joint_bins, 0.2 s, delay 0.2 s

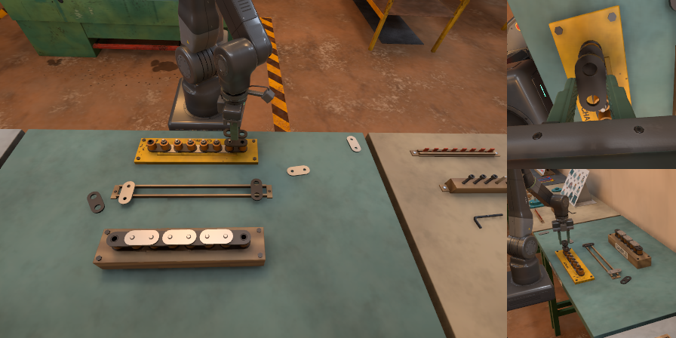R joints -40 12 122 1 46 -43, 302 123 94, 0 0 -100, 99 -13 0, 33. Torso joints 441. Base. Camera 837 140 626, -60 5 -80, 2 100 5

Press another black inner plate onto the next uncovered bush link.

147 129 132 129 123 100 52 128 128 128 128
